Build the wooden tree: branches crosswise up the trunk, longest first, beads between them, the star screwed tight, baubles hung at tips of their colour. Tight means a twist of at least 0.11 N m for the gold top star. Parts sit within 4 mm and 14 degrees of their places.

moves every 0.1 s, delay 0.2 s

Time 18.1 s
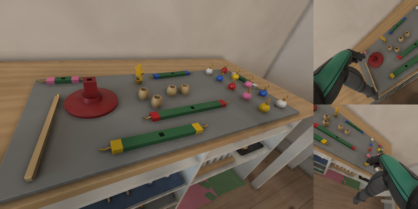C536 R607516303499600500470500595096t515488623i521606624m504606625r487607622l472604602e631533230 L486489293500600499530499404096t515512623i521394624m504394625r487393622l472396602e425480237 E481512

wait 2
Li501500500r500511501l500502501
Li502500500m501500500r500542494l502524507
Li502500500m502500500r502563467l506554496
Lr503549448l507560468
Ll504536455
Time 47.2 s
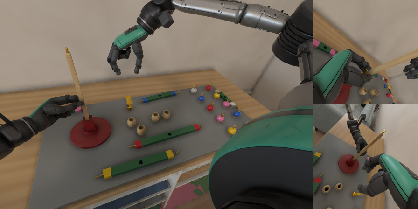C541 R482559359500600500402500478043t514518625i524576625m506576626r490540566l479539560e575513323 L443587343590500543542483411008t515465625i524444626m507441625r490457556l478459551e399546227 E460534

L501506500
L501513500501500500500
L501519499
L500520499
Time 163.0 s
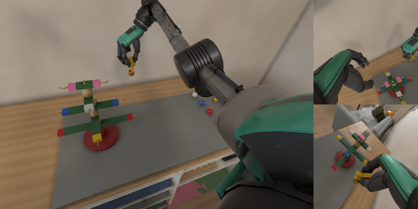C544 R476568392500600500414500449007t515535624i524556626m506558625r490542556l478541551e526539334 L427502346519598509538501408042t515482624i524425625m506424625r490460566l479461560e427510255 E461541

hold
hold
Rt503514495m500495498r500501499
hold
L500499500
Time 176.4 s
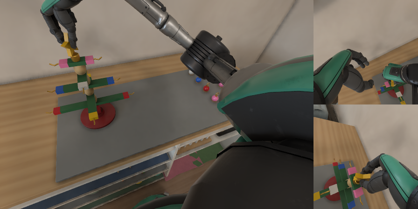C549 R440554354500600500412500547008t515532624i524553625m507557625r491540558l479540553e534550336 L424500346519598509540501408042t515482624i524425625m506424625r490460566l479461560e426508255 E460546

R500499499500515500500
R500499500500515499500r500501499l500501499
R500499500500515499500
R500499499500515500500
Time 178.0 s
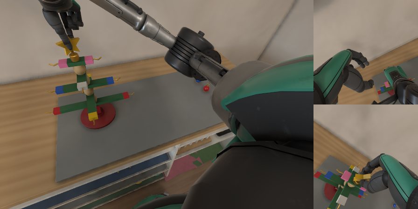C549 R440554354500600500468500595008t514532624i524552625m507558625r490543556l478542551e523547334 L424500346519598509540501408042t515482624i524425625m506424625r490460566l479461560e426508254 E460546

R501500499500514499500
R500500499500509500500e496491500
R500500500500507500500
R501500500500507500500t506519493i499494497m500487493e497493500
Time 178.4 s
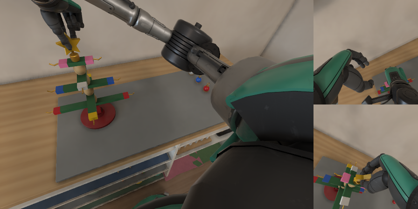C549 R440554354500600500487500599008t513532624i523552625m506559626r490543556l478542551e520543334 L424500346519598509540501408042t515482624i524425625m506424625r490460566l479461560e426508254 E460546

R500500499499507500500e498491500
R500500499499507500500e499488501
R500499499500507500500e500486501
R500499499500507500500e498488500
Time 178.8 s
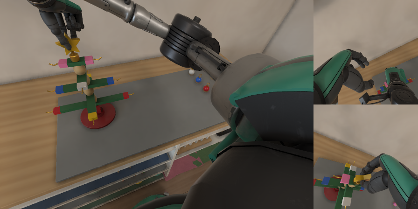C549 R440554354500600499497501600008t513532624i524551624m507559625r490543556l478542551e519540334 L424500346519598509540501408042t515482624i524425625m506424625r490460566l479461560e426508254 E460546

R500499499500507500500e499487500
R500500499500507500500e499486500
R500500499500507500500
R500499499499509500500t508519494i498495498m498485493e496487498
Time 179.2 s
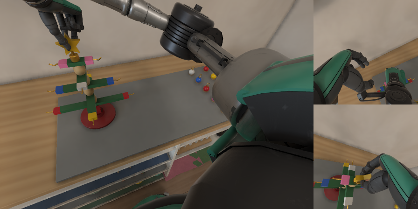C549 R440554354500600500507500600008t512532624i524551624m507560625r490543556l478542551e519534334 L424500346519598509540501408042t515482624i524425625m506424625r490460566l479461560e426508254 E460546

R500500499499514500500e495478497
R500500498500517500500e493474495
R500500498500514500500e493481495
R500500500500498500500e502503501
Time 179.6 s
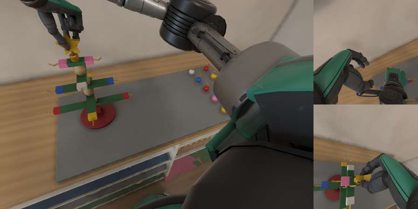C549 R440554354500600499521501598008t512532624i523552624m506560625r490543556l478542551e517527333 L424500346519598509540501408042t515482624i524425625m506424625r490460566l479461560e426508254 E460546

R500500500t511520494i499496499m499485493
Rm499484492 L501500500
hold
hold
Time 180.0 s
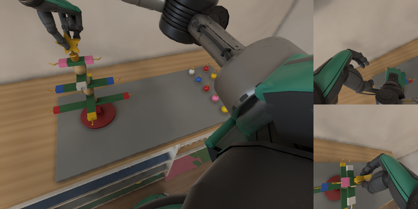C549 R440554354500600499525501597009t512532624i523551624m506560626r490543556l478542551e517525333 L424500346519598509540501408042t515482624i524425625m506424625r490460566l479461560e426508254 E460546

R500500499500495500500t511520493m500485493e507497502
R500500499500488500500e511490503
R501500499500482500500e518486504
R501500499500478500500
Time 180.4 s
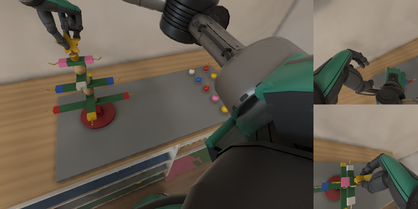C549 R440554354500600499522501598009t512532624i523551625m505560626r490543556l478542551e518524333 L424500346519598509540501408042t515482624i524425625m506424625r490460566l479461560e427508254 E460546

R501500499500476500500i498493497m500485493e524499506
R500500499500475500500
R500500499500475500500t504519493i498491496m499488493
R500500499500475500500
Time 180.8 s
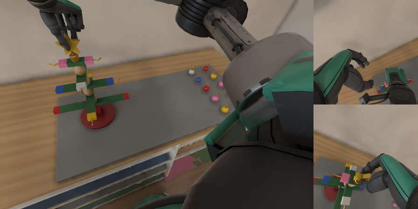C549 R440554354500600500490500600008t517533624i524554626m506557625r490543556l478542551e526521335 L424500346519598509540501408042t515482624i524425625m506424625r490460566l479461560e426508255 E460546

R500499500500480500500t501519494m498490495
R501499500500485500500
R500500500500492501500t499519494m500493497
R500500500
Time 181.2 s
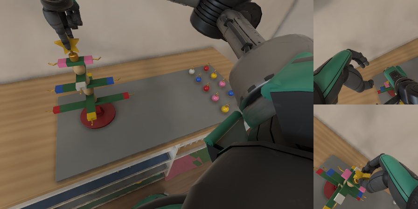C549 R440554354501600500457500590007t520533624i524555626m506554623r490543556l478542551e534523337 L424500346519598509540501408042t515482624i524425625m506424625r490460566l479461560e426508254 E460546

hold
Rt498519493
hold
Rt497519493
hold
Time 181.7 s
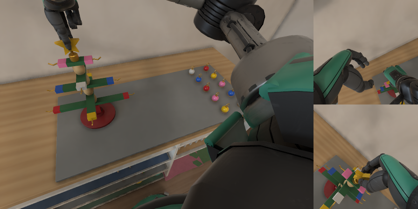C549 R441554354500600500450500587007t520533624i524555626m506554624r490543556l478542551e536524337 L424500346519598509540501408042t515482624i524425625m506424625r490460566l479461560e426508254 E460546

hold
R500501500t496519493
hold
hold
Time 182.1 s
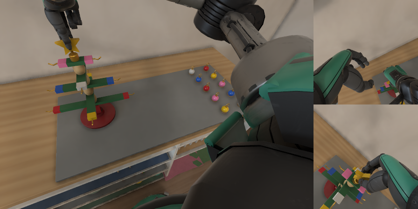C549 R441554354500600500451500587007t519533624i524555626m506554624r490543556l478542551e536524337 L424500346519598509540501408042t515482624i524425625m506424625r490460566l479461560e426508254 E460546

R501501500499497500500
R501500501499495500500t495518493m499494496
R500500501500494500500
R500500501500494500500
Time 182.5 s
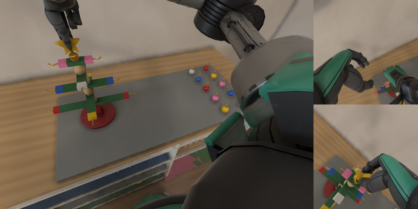C549 R441554354500600499449500586007t519533624i524555626m506554624r490543556l478542551e537524337 L424500346519598509540501408042t515482624i524425625m506424625r490460566l479461560e426508255 E460546

hold
hold
R500500499500499500500t494518493m501494497
hold
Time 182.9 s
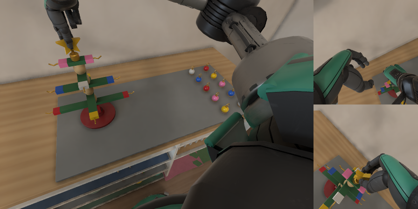C549 R441554354500600499443501582007t518533624i524555626m505554623r490543556l478542551e538524337 L424500346519598509540501408042t515482624i524425625m506424625r490460566l479461560e426508254 E460546

hold
Rt495514495i498492497m499496498
Rt498505499i499497499m499499499
Rt500499500i500501500m500501500
Rt500499500i500501500m500501500
R500495500t500498500i500502500m500502500
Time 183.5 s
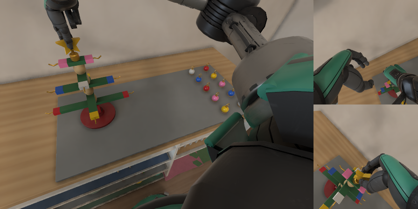C549 R441554354500600499443501582008t518532624i524555626m506555624r490543556l478542551e538524337 L424500346519598509540501408042t515482624i524425625m506424625r490460566l479461560e427508254 E460546

R500489500t499500500i500500499m500500499
R501480500500501500500t500497500i500503500m500503500
R505476502500502500500t499492500i500512500m500510501r500499502l500499503
R516485507500506501500t498487500i500517500m500516502r500498506
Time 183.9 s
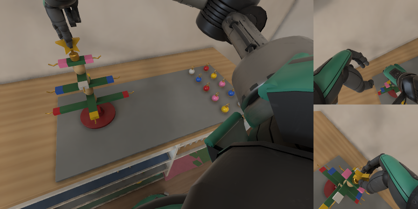C549 R441552354500600499443501582012t518530624i524557626m506556623r490543556l478542551e538524337 L424500346519598509540501408042t515482624i524425625m506424625r490460566l479461560e426508254 E460546

R527499513501510502500t498486500i500517499m500517501r500499504l501497504
R539514519501514502500t498492500i500510500m500512501r500499507l501499505
R546525523501518503500t499497500
R550530524501519503500l500500503e544512496
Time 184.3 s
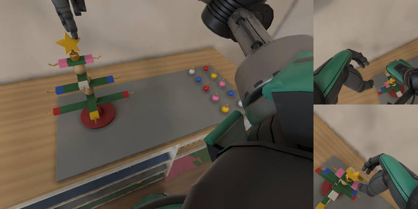C549 R447546357498600499450500587040t516518624i524574625m506572625r490541560l478540554e542523338 L424500346519598509540501408042t515482624i524425625m506424625r490460566l479461560e427508255 E460546

R550529523501519503500r500500502e543510493
R549528523501519503500l500500501e538510491
R548529523501519503500e537511489
R548528523501519503500
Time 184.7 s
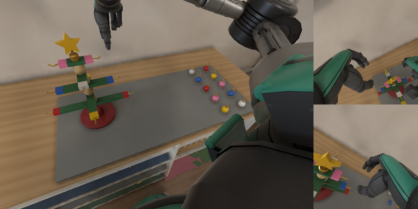C549 R467558367493600502475496597048t515515624i524578626m506578625r490540565l479539559e560528336 L424500346519598509540501408042t515482624i524425625m506424625r490460566l479461560e426508254 E460546

R549529523501520503500
R549529524501520503500
R548530523500519503500
R548530523500519503500
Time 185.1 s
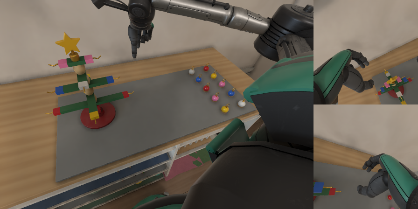C549 R488571377490599506504494600048t515515624i524578626m506578626r490540566l479539559e575532331 L424500346519598509540501408042t515482624i524425625m506424625r490460566l479461560e426508254 E460546

R548529523501519503500
R548529523501519503500
R548529523501519503500
R548529523502519503500
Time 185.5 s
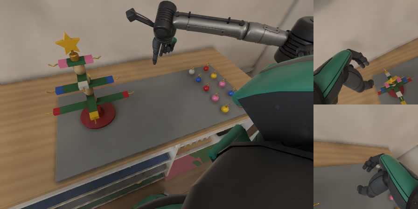C549 R509583387487599511532494594048t515515624i524578626m506578626r490540566l479539559e586535325 L424500346519598509540501408042t515482624i524425625m506424625r490460566l479461560e426508254 E460546

R549529523502519503500
R550529524501519503500
R550528524501519503500
R549528523501519503500
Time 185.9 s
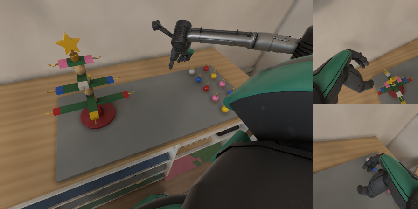C549 R530596398486598516558495581048t515515624i524578626m506578626r490540566l479539559e591535320 L424500346519598509540501408042t515482624i524425625m506424625r490460566l479461560e426508254 E460546

R548529523501519503500
R548529523502519503500
R547529523502519503500
R543528521501517502500e487506510
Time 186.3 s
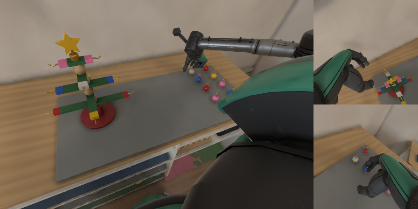C549 R552609408487597521579497562048t515515624i524578626m506578626r490540566l479539559e591537320 L424500346519598509540501408042t515482624i524425625m506424625r490460566l479461560e426508254 E460546

R535526517501514502500
R522518512502509501500
R512513505501505500500
R504506502
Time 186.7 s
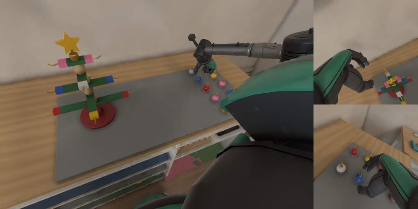C549 R571620417489596526591500540048t515515624i524578626m506578626r490540566l479539559e586539324 L424500346519598509540501408042t515482624i524425625m506424625r490460566l479461560e426508254 E460546

R500502500
hold
hold
hold
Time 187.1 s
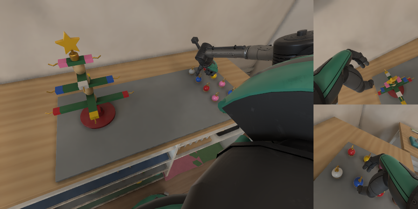C549 R574624419490596528593500536048t515515624i524578626m506578626r490540566l479539559e584541325 L424500346519598509540501408042t515482624i524425625m506424625r490460566l479461560e426508254 E460546

hold
hold
R499499500
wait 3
R499504500
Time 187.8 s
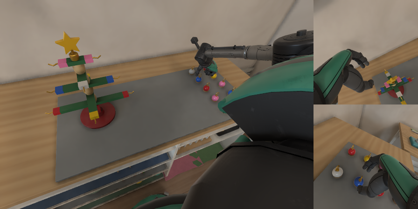C549 R574624419490596528593499536048t515515624i524578626m506578626r490540566l479539559e584541325 L424500346519598509540501408042t515482624i524425625m506424625r490460566l479461560e427508254 E460546

R498509501500499500500t500503500i500496500m500497500
R498517501t500505500i500494500m500495500
R498523501t500505500i500494500m500495500
R499520501t500504500i500494500m500495500
R500514500t500504500i500494500m500495500
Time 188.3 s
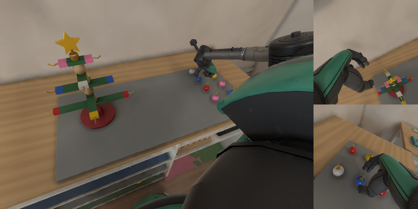C549 R573628419490596528593499537043t515518624i524575626m506575626r490540566l479539559e582543326 L424500346519598509540501408042t515482624i524425625m506424625r490460566l479461560e426508254 E460546

R501507499t500504500i500494500m500495500
R500502499t500504500i500494500m500495500
Rt499500500i500498500m500495500
Rm500494500
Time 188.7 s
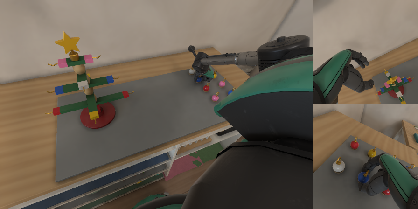C549 R573635419490596528593499537031t515522624i524567626m506569626r490540566l479539559e579546327 L424500346519598509540501408042t515482624i524425625m506424625r490460566l479461560e427508254 E460546

Rt500503499i499496499m500499499
Rt501509499i499494499m500499499r500500498l500500499
Ri499495499r500500497l501500497
Rm500498499
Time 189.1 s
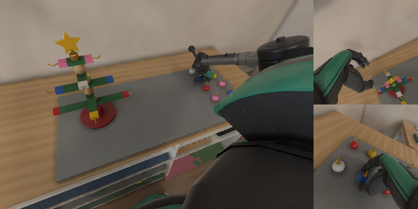C549 R573634419490596528593499537029t515522625i524566626m506565626r490540566l479539559e579546328 L424500346519598509540501408042t515482624i524425625m506424625r490460566l479461560e426508254 E460546

Rr500500497l501500497
Rr500500497
hold
Ri499494498r499501498l500501498
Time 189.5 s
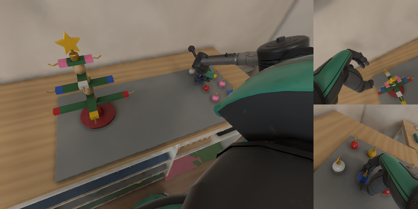C549 R573634419490596528593499537028t515523625i524566626m506566625r490540563l479539556e579546328 L424500346519598509540501408042t515482624i524425625m506424625r490460566l479461560e427508254 E460546

R500498500
R500493500t500508498m500497499r500501498
R499485499500499500500r500501498l500501499
R492477495500496500500
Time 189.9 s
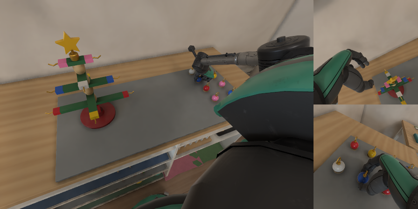C549 R573634419490596528593499537028t515523625i524565626m506565625r490541560l479540554e579546327 L424500346519598509540501408042t515482624i524425625m506424625r490460566l479461560e427508254 E460546

R483471491500492500500t501509498
R468473484500485500500r500501499l500500499
R457478477500479500500t502509498
R449482473500475500500r500501499
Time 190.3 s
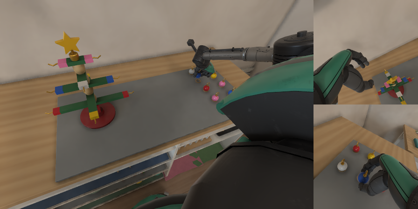C549 R568624416487596527589499545027t514523624i524565626m506565625r490542558l478541553e584541325 L424500346519598509540501408042t515482624i524425625m506424625r490460566l479461560e426508254 E460546

R447485471499474500500
R446487470499474501500
R445487470499474502500
R444486470499474501500
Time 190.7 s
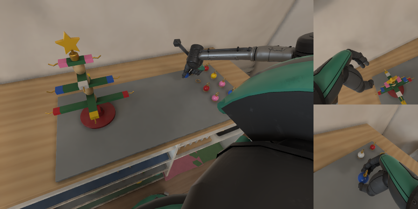C549 R546617405479596520568499574027t515523624i524565626m506565625r490543557l478541552e591537320 L424500346519598509540501408042t515482624i524425625m506424625r490460566l479461560e427508254 E460546

R444485471499474501500
R445485472500474501500
R446484472500474501500
R447484472500474501500
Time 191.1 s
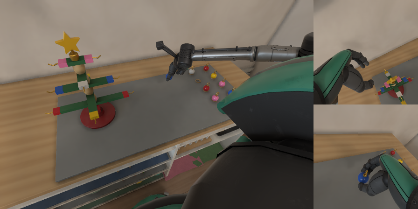C549 R521611392473596510535500594027t515523624i524565626m506565625r490543557l478541552e592536319 L424500346519598509540501408042t515482624i524425625m506424625r490460566l479461560e427508254 E460546

R447483473500474501500
R447484472500474500500e487500511
R446484472500474500500e482498514
R449486474500476501500
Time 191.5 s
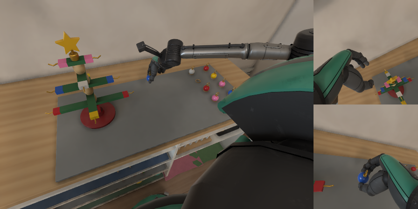C549 R498604380471596499497500600027t515523624i524565626m506565625r490543557l478541552e589537322 L424500346519598509540501408042t515482624i524425625m506424625r490460566l479461560e426508254 E460546

R455490477499480501500
R468494484499487501500
R481497491500494500500
R492500495500498500500
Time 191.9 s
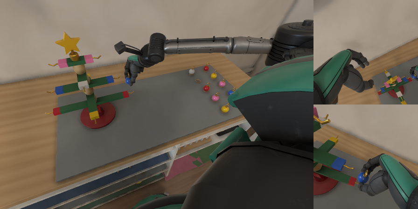C549 R477599369472595489465501594027t515523624i524565626m506565625r490543557l478541552e581537328 L424500346519598509540501408042t515482624i524425625m506424625r490460566l479461560e427508254 E460546

hold
R500500500500500501500
hold
hold
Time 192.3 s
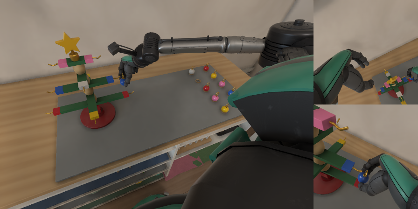C549 R474599368473595488462501592027t515523624i524565626m506565625r490543557l478541552e578538329 L424500346519598509540501408042t515482624i524425625m506424625r490460566l479461560e426508254 E460546

R498499499500498500500
R496499498500497500500
R493500497500497500500
R490502496500498500500
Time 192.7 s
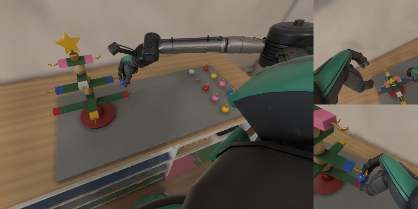C549 R473599367473595488460501592027t515523624i524565626m506565625r490543557l478541552e578538329 L424500346519598509540501408042t515482624i524425625m506424625r490460566l479461560e426508254 E460546

R490504496
R491506496
R495507497
R498506499
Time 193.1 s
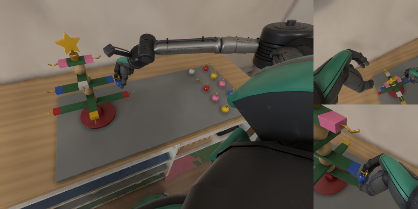C549 R469600366473595487458501591027t515523624i524565626m506565625r490543557l478541552e575539331 L424500346519598509540501408042t515482624i524425625m506424625r490460566l479461560e426508254 E460546

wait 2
R500500499
hold
Rt500507499i500496499m500498499
Rt500502500i500499500m500499500
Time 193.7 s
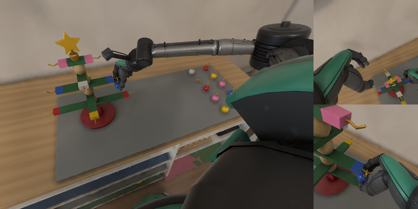C549 R468602365473595487458500591027t515523624i524565626m506565625r490543557l478541552e573540331 L424500346519598509540501408042t515482624i524425625m506424625r490460566l479461560e426508254 E460546

Rt500499500i500501500m500501500
R500499500t500499500m500501500
Rt500498500i500502500m500502500
R504497502t500498500i500503500m500503500
R508494504t500495500i500507500m500507500r500499501l500500501
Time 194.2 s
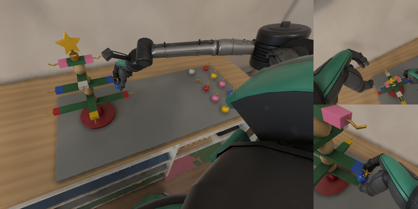C549 R468602365473595487458501591030t515521624i524567626m506566625r490543557l478541552e573540331 L424500346519598509540501408042t515482624i524425625m506424625r490460566l479461560e426508254 E460546

R515489507501499499500t500493500i500511500m500510500r500498504
R522484510501498498500t500496500i500508500m500508500r500500504l501497503
R527477515503494494500r500500504l501498504
R530472520506491490500r500501503
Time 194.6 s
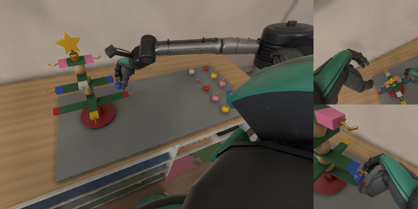C549 R472600367473596487458500591043t515517624i524574626m506574625r490542559l478541553e576539330 L424500346519598509540501408042t515482624i524425625m506424625r490460566l479461560e427508254 E460546

R531469523509488487500r500500502l500500502
R530469523509487486500r500500502l500500502
R523476518507489488500
R515484512505492492500r500499501l500500502
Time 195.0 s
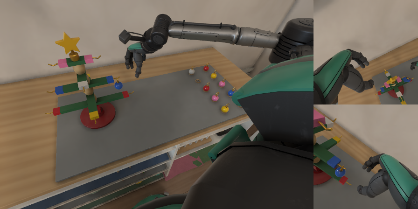C549 R485589375487599493447499585048t515515624i524578626m506578625r490542563l479539557e583535326 L424500346519598509540501408042t515482624i524425625m506424625r490460566l479461560e426508254 E460546

R508492506r500499501
hold
Rr500499501
hold
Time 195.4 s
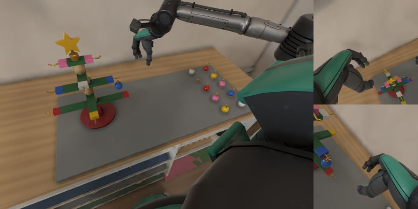C549 R493582381500600500437500578048t515515624i524578626m506578625r490541565l478539559e584533325 L424500346519598509540501408042t515482624i524425625m506424625r490460566l479461560e426508254 E460546

hold
B500497499
B499492497
B497486494
R503501501500500500500 B496481491
B496476489
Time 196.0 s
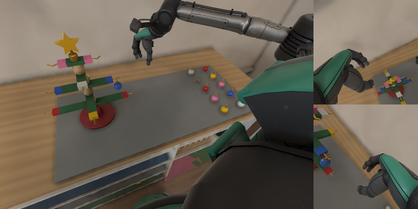C549 R493581381500600500437500578048t515515624i524578626m506578625r490540566l478539559e585533326 L424500346520598509540501408042t515482624i524425625m506424625r490460566l479461560e427508255 E460546

B495471487
B494466485
B493462483
B492458482
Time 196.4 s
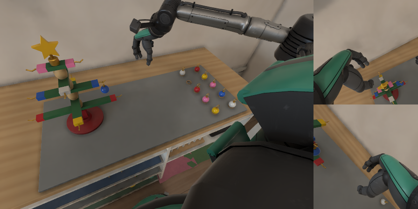C549 R493582381500600500437500578048t515515624i524578626m506578625r490540566l478539559e585533326 L424500346519598509540501408042t515482624i524425625m506424625r490460566l479461560e427508255 E460546

B491454480
B491452479
B490450478
B490448477
